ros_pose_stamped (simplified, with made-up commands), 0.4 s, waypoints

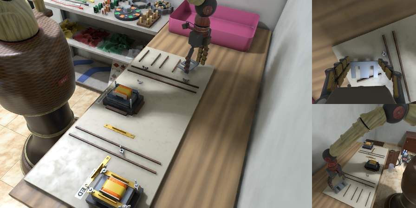R 701 326 56, 0 0 -100, -32 -95 0, 95. Base. Camera 875 -547 692, -26 64 -72, 91 41 4
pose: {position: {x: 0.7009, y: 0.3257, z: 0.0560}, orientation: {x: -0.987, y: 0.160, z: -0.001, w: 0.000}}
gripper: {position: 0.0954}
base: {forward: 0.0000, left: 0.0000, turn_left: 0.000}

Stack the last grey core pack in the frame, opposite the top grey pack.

pose: {position: {x: 0.6888, y: 0.3011, z: 0.1181}, orientation: {x: -0.981, y: 0.195, z: 0.001, w: 0.001}}
gripper: {position: 0.0837}
